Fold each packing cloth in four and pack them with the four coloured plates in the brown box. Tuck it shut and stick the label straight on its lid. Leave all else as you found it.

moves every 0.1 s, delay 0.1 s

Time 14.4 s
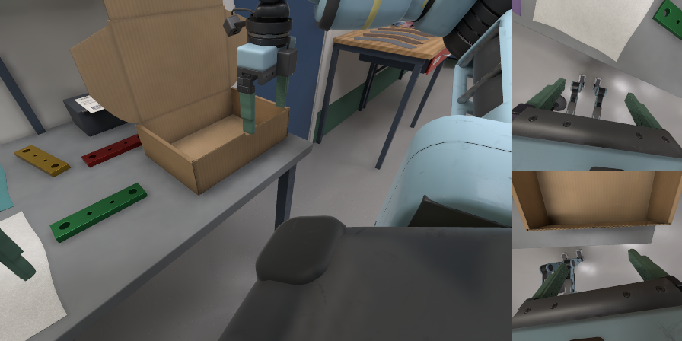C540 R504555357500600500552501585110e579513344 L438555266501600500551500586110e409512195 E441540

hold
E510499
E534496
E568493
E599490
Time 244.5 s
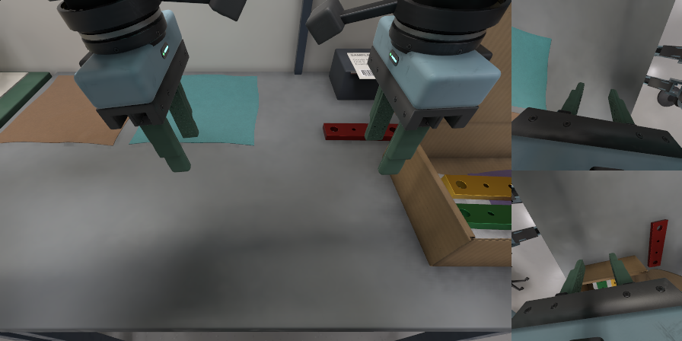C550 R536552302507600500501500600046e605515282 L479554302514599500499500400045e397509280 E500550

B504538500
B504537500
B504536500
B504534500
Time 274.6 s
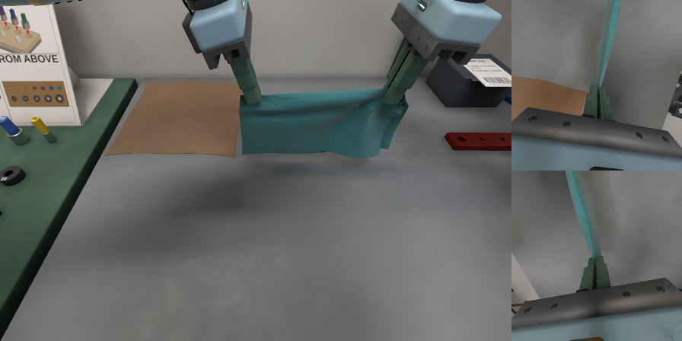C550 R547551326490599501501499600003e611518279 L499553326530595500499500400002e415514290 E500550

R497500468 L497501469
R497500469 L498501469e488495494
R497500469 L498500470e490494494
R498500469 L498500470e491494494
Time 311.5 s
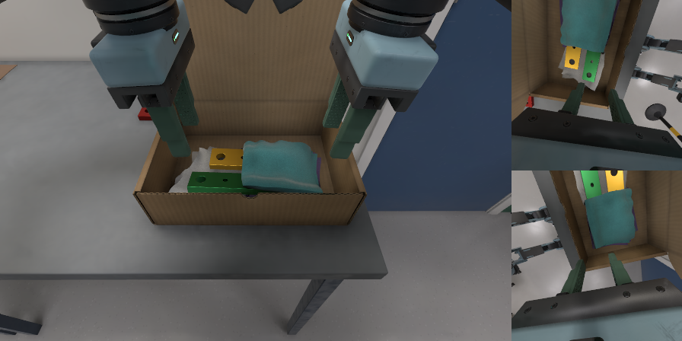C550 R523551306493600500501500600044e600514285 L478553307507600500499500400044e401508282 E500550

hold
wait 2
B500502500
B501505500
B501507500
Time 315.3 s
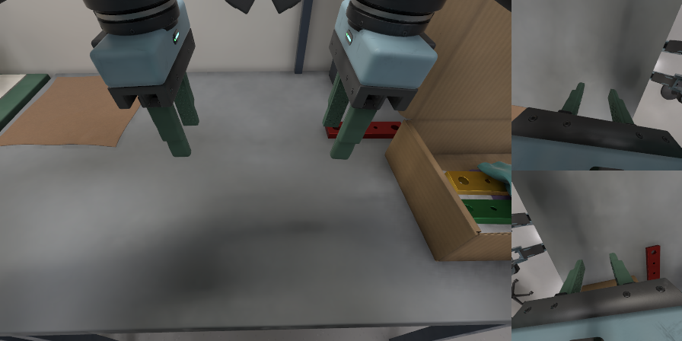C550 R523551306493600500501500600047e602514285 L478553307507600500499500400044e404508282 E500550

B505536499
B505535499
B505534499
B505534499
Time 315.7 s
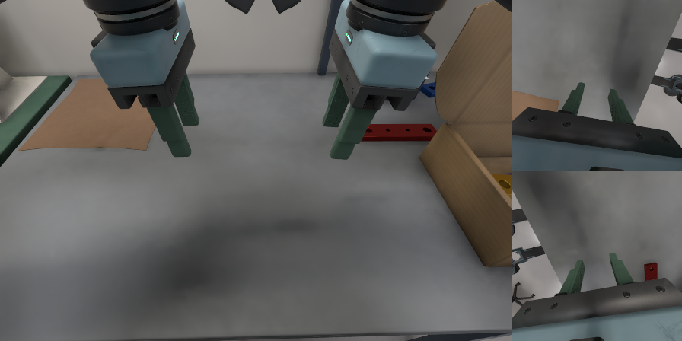C550 R523551306493600500501500600047e599514285 L478553307507600500499500400044e401508282 E500550

B505533499
B504531499
B504529499
B504528500
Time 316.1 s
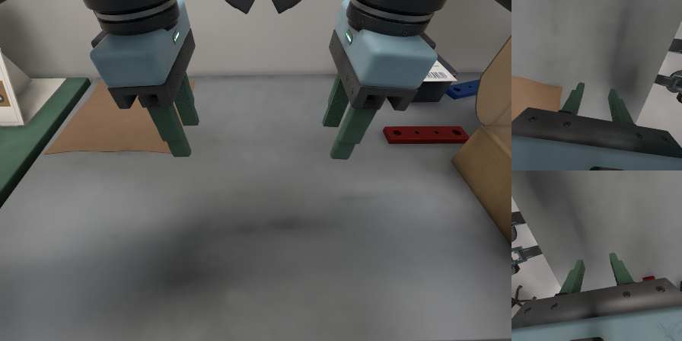C550 R523551306493600500501500600047e601514285 L478553307507600500499500400044e403508282 E500550

B504526500
B503524499
B503522499
B503521499
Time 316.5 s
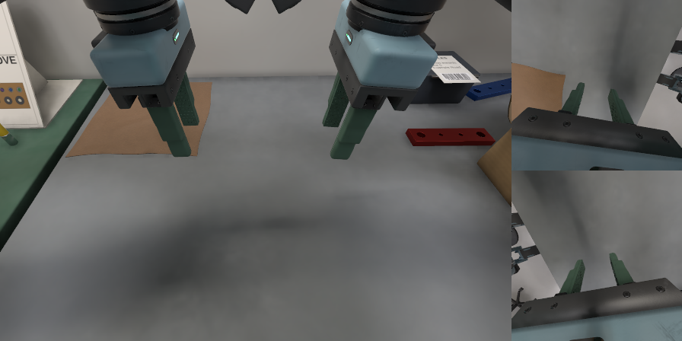C550 R523551306493600500501500600047e601514285 L478553307507600500499500400044e403508282 E500550

B502519500
B502517500
B502515500
B502512499
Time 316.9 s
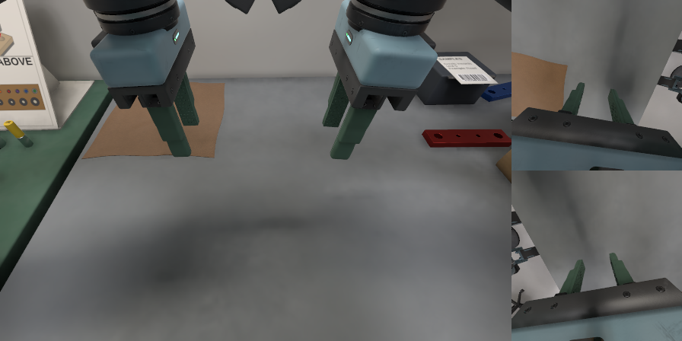C550 R523551306493600500501500600047e600514285 L478553307507600500499500400044e402508282 E500550

B502510499
B501508500
B501506500
B500504500
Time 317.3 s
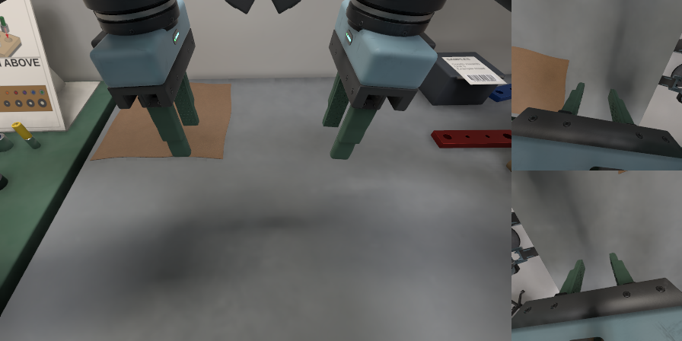C550 R523551306493600500501500600047e600514285 L478553307507600500499500400044e402508282 E500550

hold
hold
B501501500
B501502500
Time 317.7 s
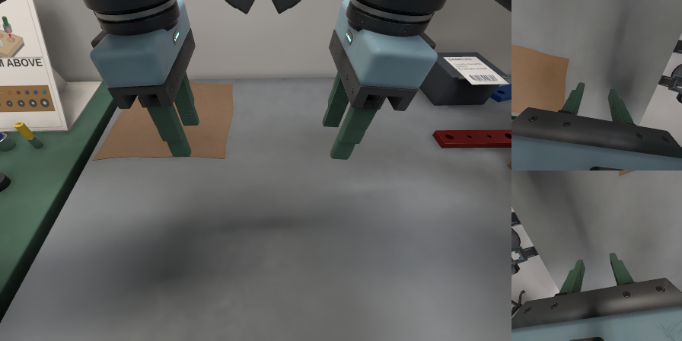C550 R523551306493600500501500600047e599514285 L478553307507600500499500400044e401508282 E500550

B500503500
B500504500
B501505500
B501506500
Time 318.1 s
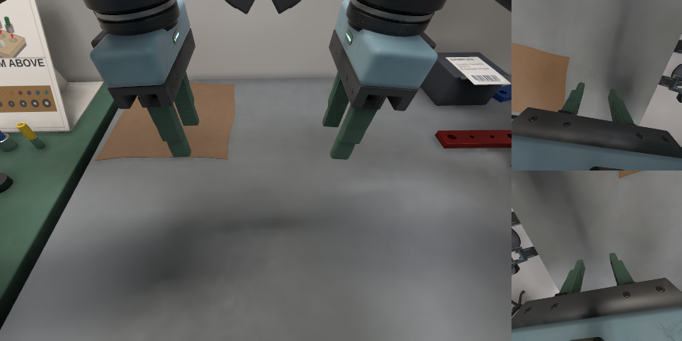C550 R523551306493600500501500600047e600514285 L478553307507600500499500400044e402508282 E500550

B501507500
B501508500
B501508499
B501508499
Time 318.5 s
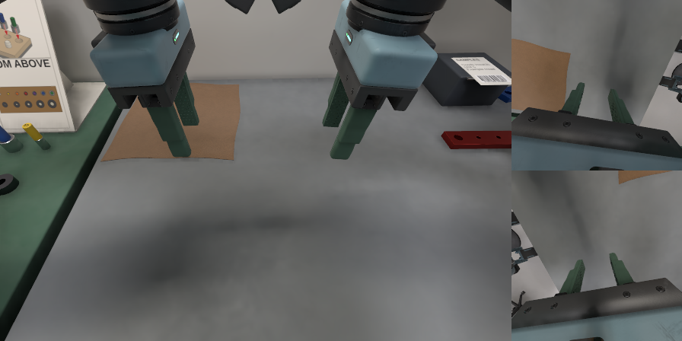C550 R523551306493600500501500600047e600514285 L478553307507600500499500400044e402508282 E500550

B501509500
B501509500
B502510500
B502510500
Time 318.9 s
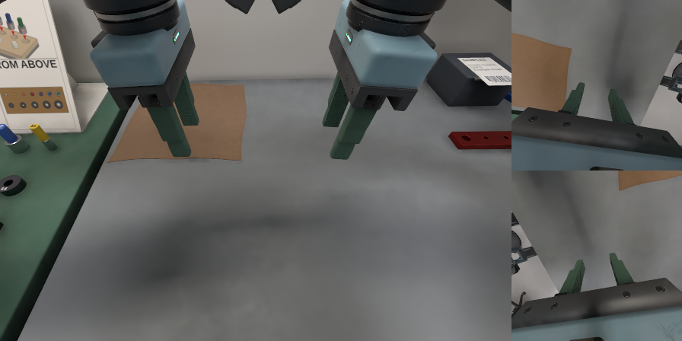C550 R523551306493600500501500600047e599514285 L478553307507600500499500400044e401508282 E500550

B501510500
B501511499
B501511499
B502511500
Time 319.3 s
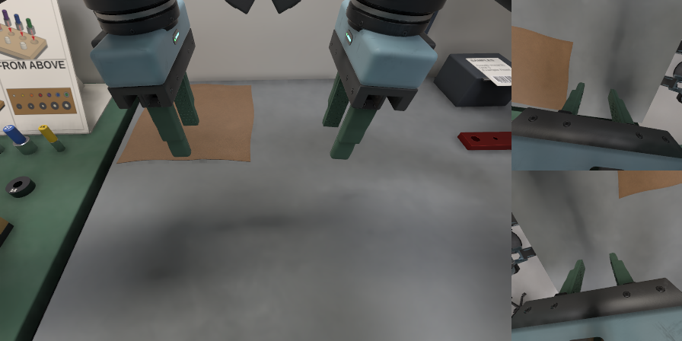C550 R523551306493600500501500600047e600514285 L478553307507600500499500400044e402508282 E500550

B502510500
B502510500
B501510500
B501510500
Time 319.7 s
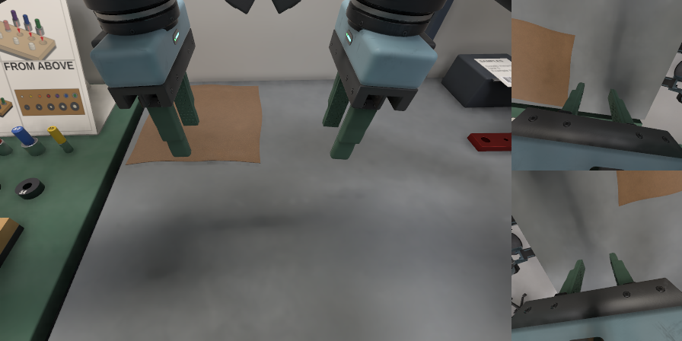C550 R523551306493600500501500600047e600514285 L478553307507600500499500400044e402508282 E500550

B501509500
B501509499
B501509499
B501508500
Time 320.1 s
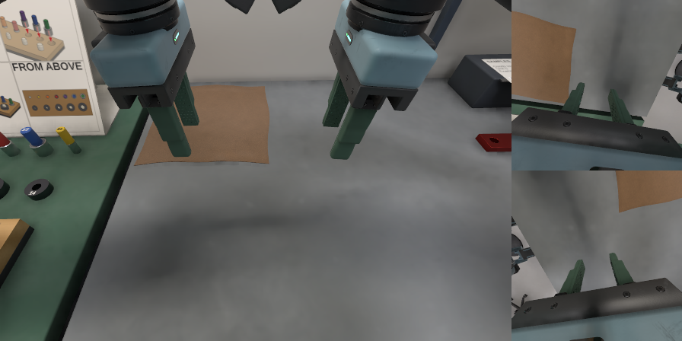C550 R523551306493600500501500600047e600514285 L478553307507600500499500400044e402508282 E500550

B501507500
B501506500
B501506500
B501505500
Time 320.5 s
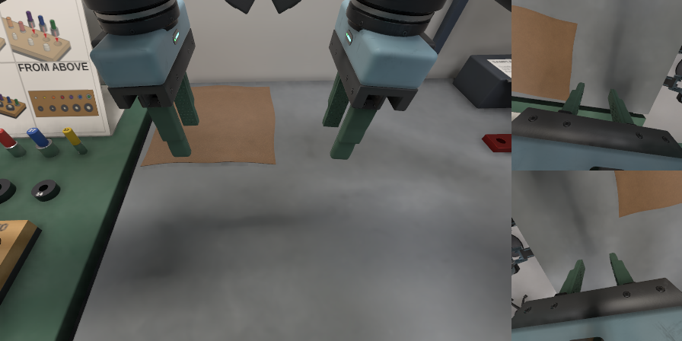C550 R523551306493600500501500600047e600514285 L478553307507600500499500400044e402508282 E500550

B501504500
B500503500
hold
hold
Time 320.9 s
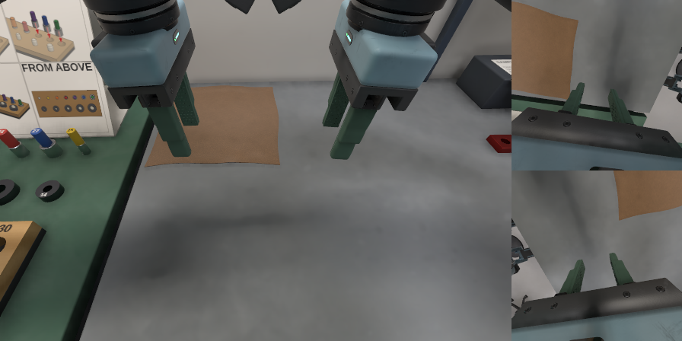C550 R523551306493600500501500600047e600514285 L478553307507600500499500400044e401508282 E500550

hold
hold
hold
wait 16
R498501505 L497501505
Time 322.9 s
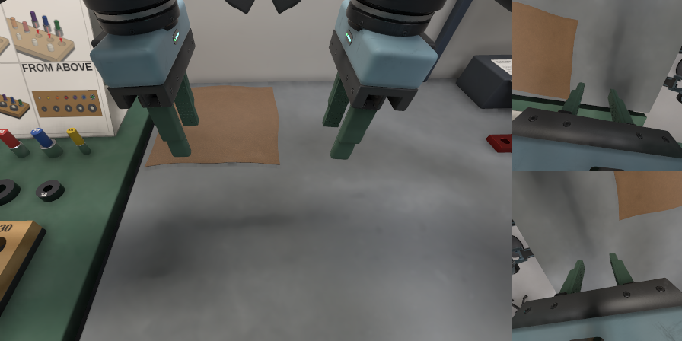C550 R523551306493600500501500600047e599514285 L478553307507600500499500400044e401508282 E500550

R495503512 L493502511500499501500
R491506522 L487505520500497501500
R488508529500499499500 L483508528500496501500
R487511534 L480511532500496502500
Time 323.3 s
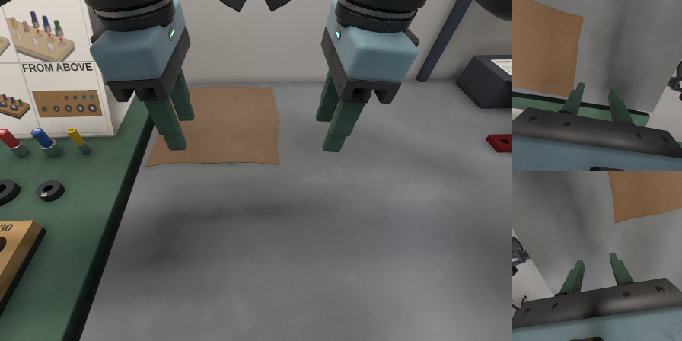C550 R521552312493600500501501600047e596515287 L475554312506600500501500400044e400509283 E500550

R486512534e478505510 L481512532500496502500e500507503
R487514534501499500500e478505509 L483514532500496502500e501506503
R488515533 L484515532500496502500e503507504
R489517533 L485516531500496502500
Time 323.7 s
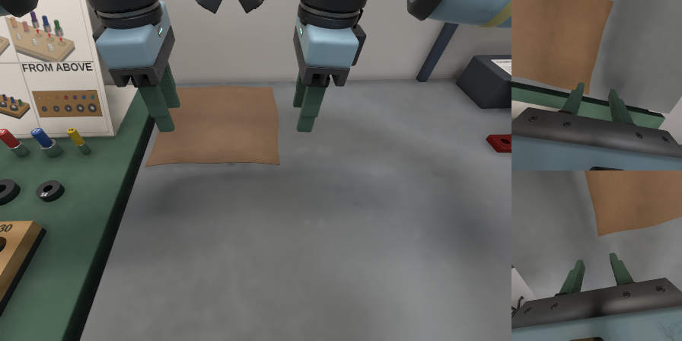C550 R515558328494600499499501600047e584518293 L466560328503600500508500400044e401514285 E500550

R490518532501500499500 L485517531501495502500
R490518531501499499500 L487517530501495502500
R490518530 L489519530500496502500
R491520530 L490520529500497501500
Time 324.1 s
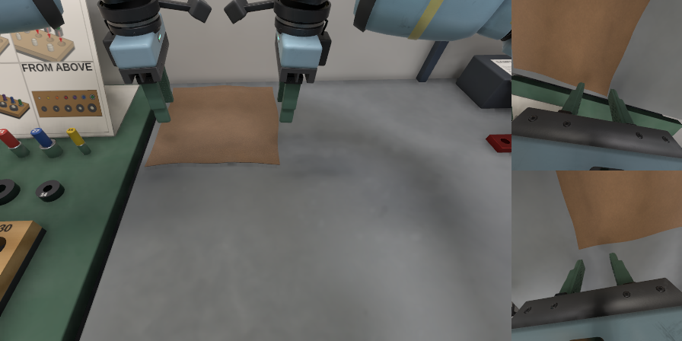C550 R510565340495600499499501600047e575522295 L461566339501600500514500401044e403517287 E500550

R492523529501500500500 L491523529
R493524527 L492524527501498500500e513511508
R494524525e474511501 L494524524501498500500
R496518518 L496518518501498500500
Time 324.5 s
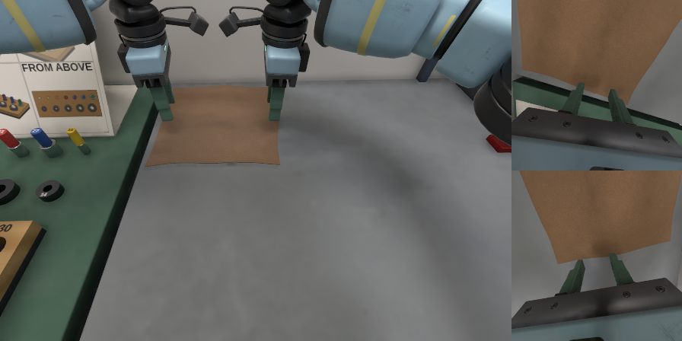C550 R507574352495600499498501600047e563528297 L457576351500600500517500402044e409523291 E500550

R497511511 L498511511
L498506505
R499501501
hold
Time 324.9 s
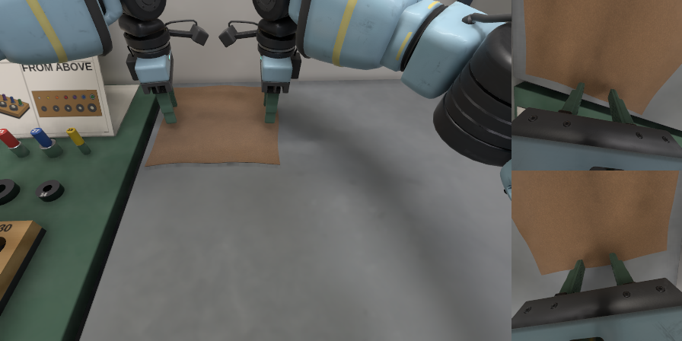C550 R505580358494600499498501600047e556531297 L455582357500600500519500402044e412526292 E500550

R500500500
R500501500 L500500500
R500505501 L500504500
R499509501 L499509501
R499511501 L499512501
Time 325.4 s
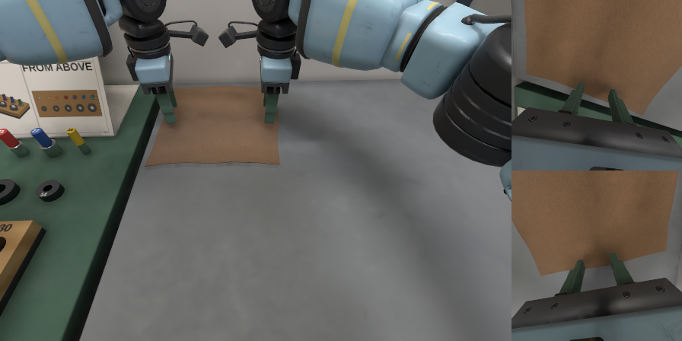C550 R505582358494600500499500600047e556532298 L455583357500600501519501402044e412527293 E500550

R499510501 L498511501
R500507501 L499506501
hold
R500502500500500500497
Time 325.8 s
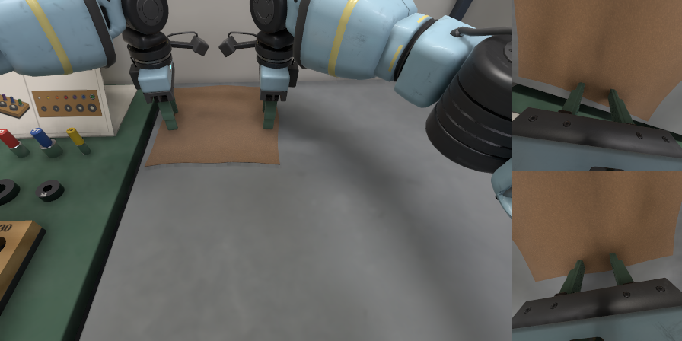C550 R505585358494600500499500600047e556533298 L454587357500600500519500402044e411529293 E500550

R500502500500500500496
hold
R500502500500500500503
hold
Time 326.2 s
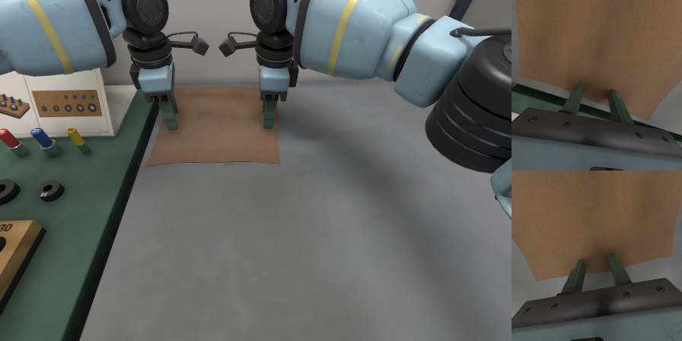C550 R505585358494600500499500600043e556534298 L455587358500600501519500402044e412529293 E500550

hold
L500501500
R500502500500500500490 L500501500500500500493
R500502500500500500490
hold
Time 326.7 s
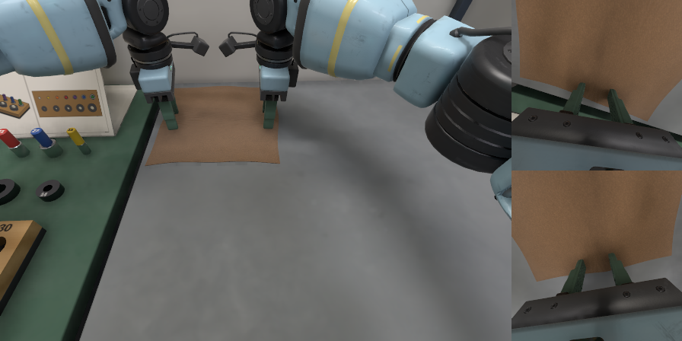C550 R505585358494600499499500600037e556533298 L455587357500600501519501402038e412529293 E500550

hold
R500502501500500500490 L500501500500500500490
R500502501500500500490 L500501500500500500490
R500502500500500500504
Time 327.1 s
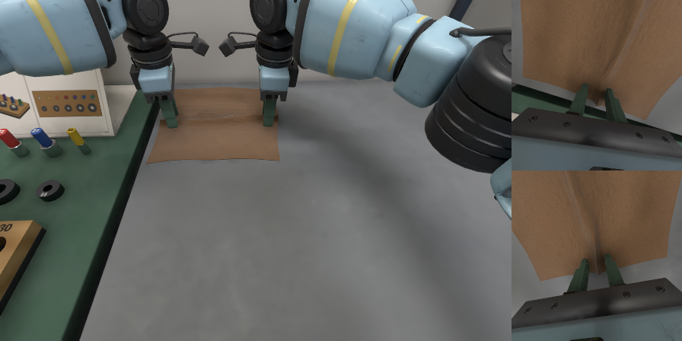C550 R505585358494600500499500600026e555534298 L455587357500600501519501402028e411529293 E500550

hold
hold
hold
R500502500500500500490 L500501501500500500490
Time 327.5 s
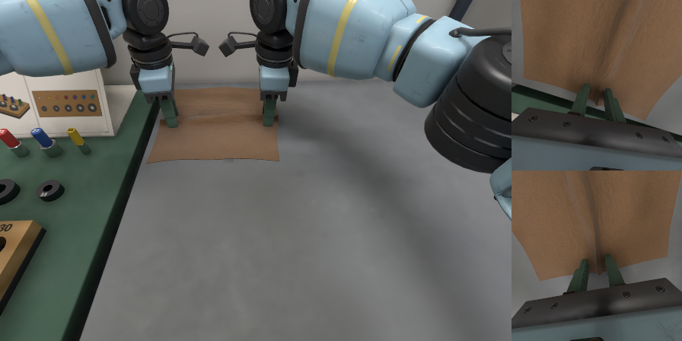C550 R505585358494600500499500600030e555534298 L455587357500600501519500402028e411529293 E500550

R500502500500500500490 L500501501500500500490
hold
L500501500500500500504
hold
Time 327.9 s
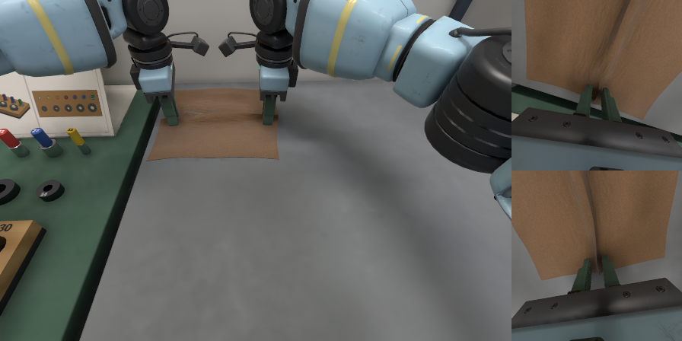C550 R505585358494600500499500600020e555534298 L455587358500600501519500402018e412529293 E500550

hold
R500502500500500500490 L499501500500500500490
R500502500500500500490 L499501500500500500490
R500502500500500500503
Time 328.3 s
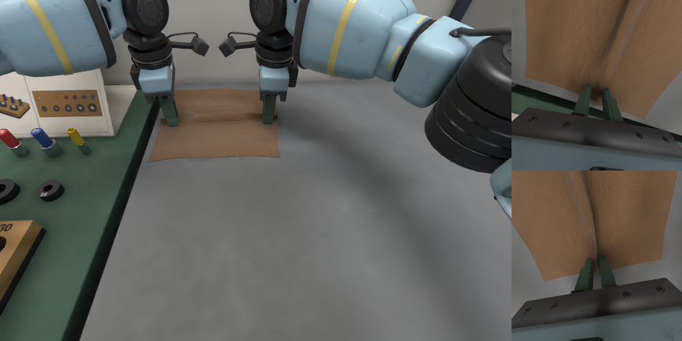C550 R505585358494600500499500600011e555534298 L455587357500600501519500402012e411529293 E500550

L500501501
R501502501500500500493 L500501501500500500494
R501502501500500500493 L500501501500500500494
hold
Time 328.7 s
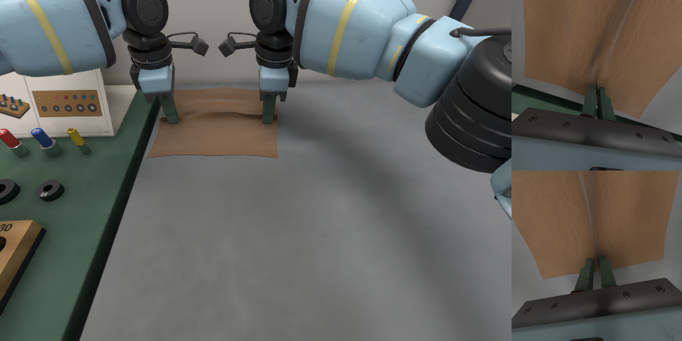C550 R505585358494600500499500600009e556534298 L455587357500600501519500402004e411529293 E500550

R500502500500500500495
hold
hold
hold
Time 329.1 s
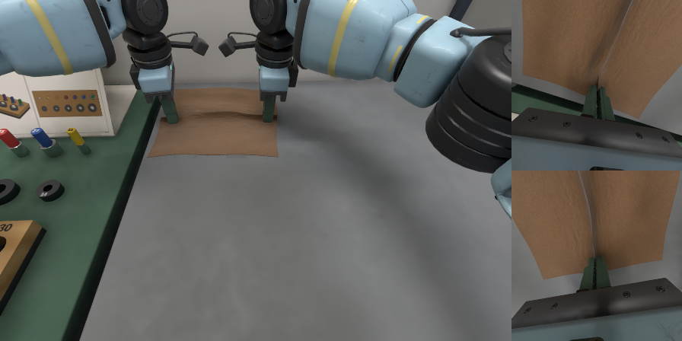C550 R505585358494600500499500600003e556534298 L455587358500600501519500402004e411529293 E500550

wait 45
R500497500 L500497500
R500492500 L500491500500501501500
R501483499 L500482499500502501495
R501475498 L501475498500503500500
R502471498 L502472497500504500500
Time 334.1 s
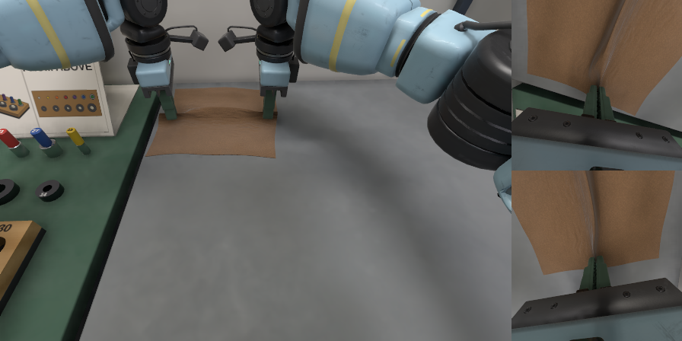C550 R505581358494600500499500600003e556532297 L455583357500600500518500402002e412527292 E500550

R502472497 L502471497500504500500e503484498
R503472495 L504472495499504500500e504482497
R505472493 L505472493500504500500e502484497
R507471490 L506472489500504500500
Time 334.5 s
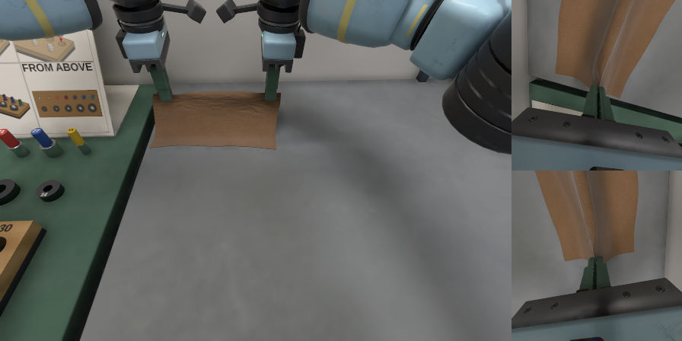C550 R506569357494600500498500600003e557526297 L456571356500600500512500401002e413521291 E500550

R507471486e515482497 L507471486500504500500
R509473483e520483496 L509473483500504500500
R510477481e522486496 L510476481500504500500
R510483480499500500500e522489496 L511482480499503500500
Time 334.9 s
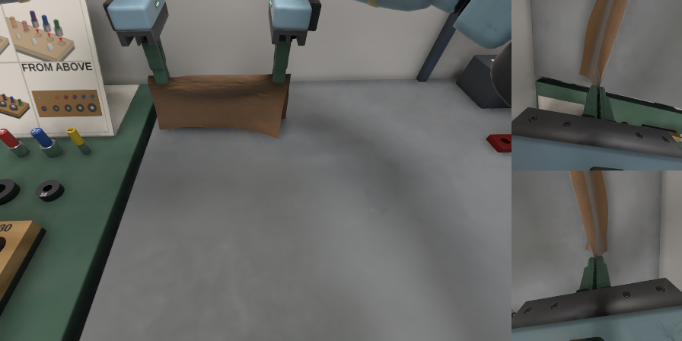C550 R509556351495600500498499600003e564518295 L459558350500600501506501400002e412514289 E500550

R511490479 L511489480499503500500
R512495480 L511495480
R512498479 L513498480
R513499478 L514500479
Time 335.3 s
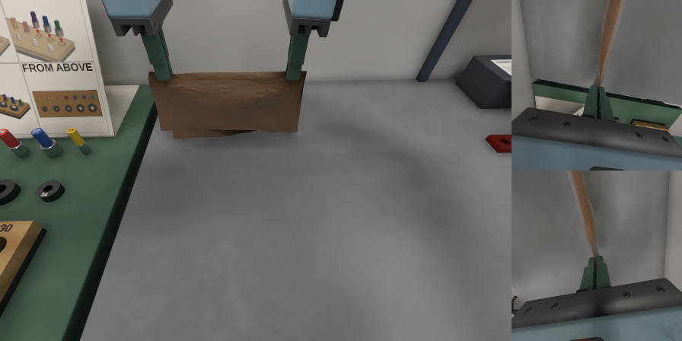C550 R514551342495600500498500600003e574515294 L464553341500600500502500400002e410511287 E500550

R514499477 L515500477
R516499476 L516499476
R516500475 L516499476e500493497
R517500474e526498490 L517500475
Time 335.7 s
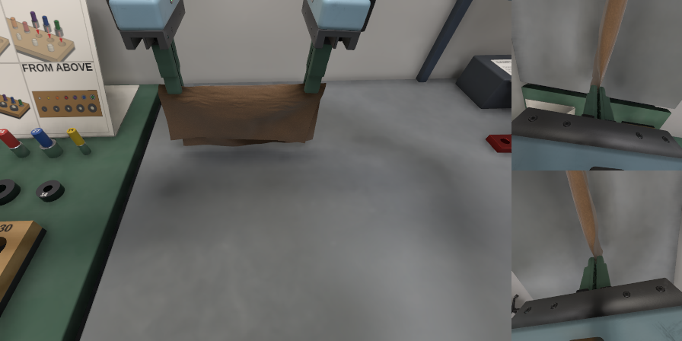C550 R520551332495600500498499600003e586516291 L470552332500600500502500400002e408510287 E500550

R517499474e526499489 L518500474
R517499474e525498488 L518499474
R517500474499500500500 L517500474
R517500473 L517501473
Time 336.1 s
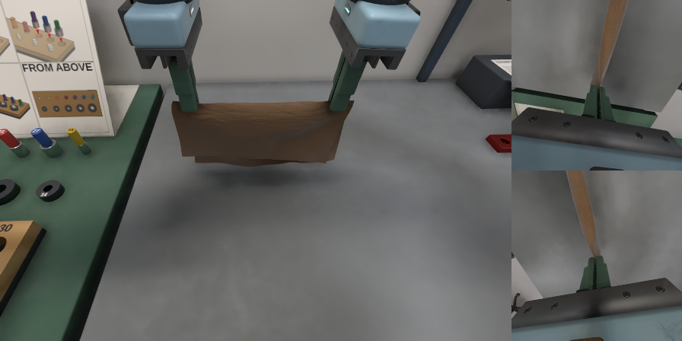C550 R529551320495600501498499600003e600515285 L479552319500600500502500400002e410507286 E500550

R517500473 L517500474
R516500474499500500500 L516499474
R515500475 L515500475
R513502476 L514503476e507494499
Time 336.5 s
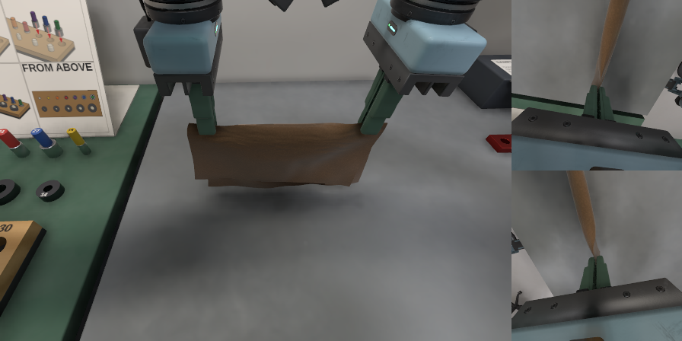C550 R536551309495600500499500600003e609516280 L486552308500600500502500400002e412505286 E500550

R511505478 L512505478e506494499
R508506484 L508506484
R505505490 L505505491
L502504496
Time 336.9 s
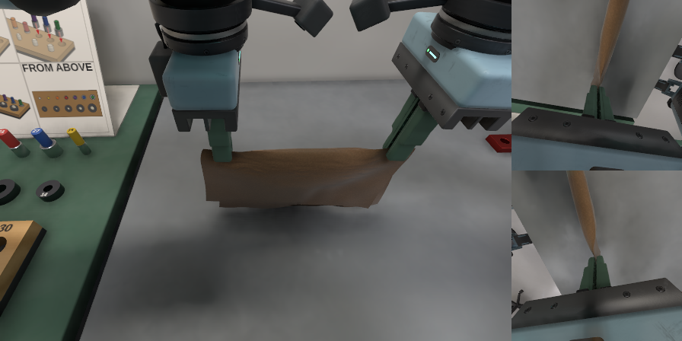C550 R541553300495600500498500600003e615518276 L491554300500600500502500400002e414504286 E500550

R501501499
hold
hold
hold
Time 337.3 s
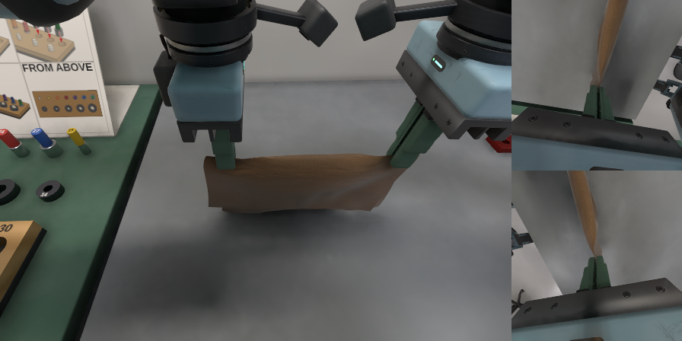C550 R541553300495600500498500600003e615518276 L491555299500600500502500400002e415504286 E500550

hold
hold
hold
hold
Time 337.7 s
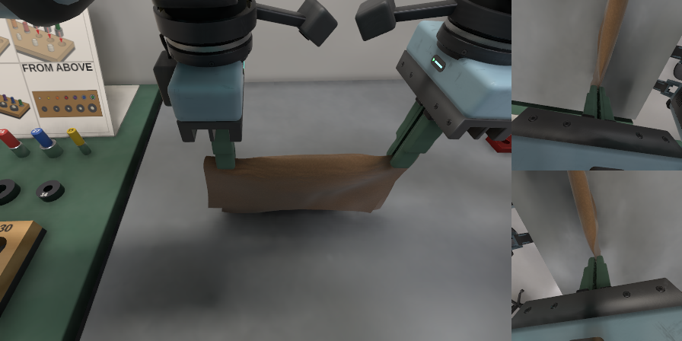C550 R541553300495600500498500600003e615518276 L491555299500600500502500400002e415504286 E500550

hold
hold
R500503500 L500503500
R500506500 L500506500
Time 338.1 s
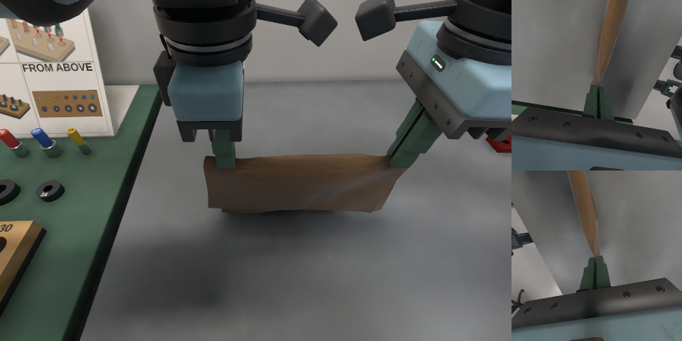C550 R541553300495600500498500600003e615518276 L491555299500600500502500400002e415504286 E500550

R500511500499500501500 L500511500499500500500
R500514501497500501500 L500515501498500500500
R500516505495500500500e499506503 L500516505495500500500
R500515510493500500500 L500514510493501500500
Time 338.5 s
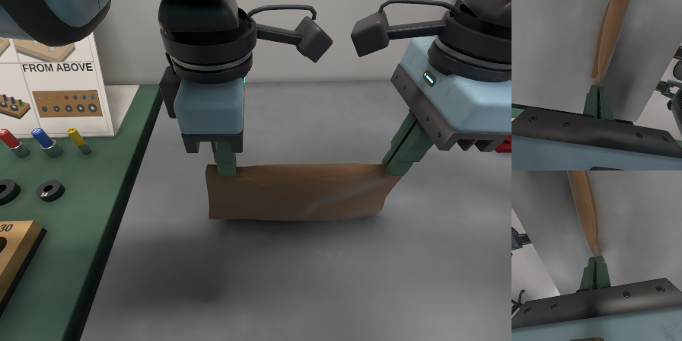C550 R541558300494600498498502600003e616520276 L491559299500600499502499400002e414506287 E500550

R500514513492500500500 L500514513492500500500
R500513514492500499500 L500513514492500500500
R500513514493500499500 L500512514492500500500
R500512513493500500500 L499512514492500500500
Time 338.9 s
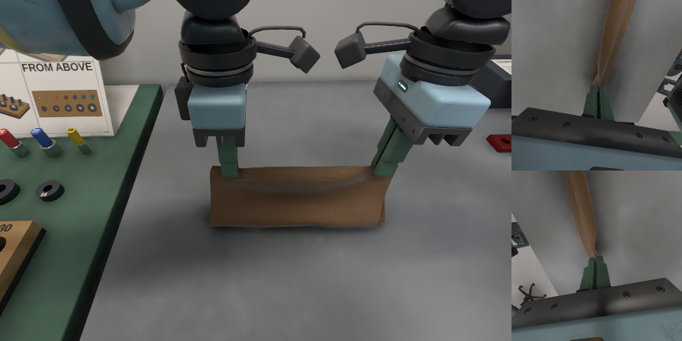C550 R541564305495599486498514599003e613523279 L491565304500599487502487401002e416513290 E500550

R500512513492500500500 L500513513492500500500e507511505
R500512513493500500500 L500512513493500500500e508511505
R500512514493500500500 L500511514493500500500e510510505
R500511514493500500500 L500511514493500500500
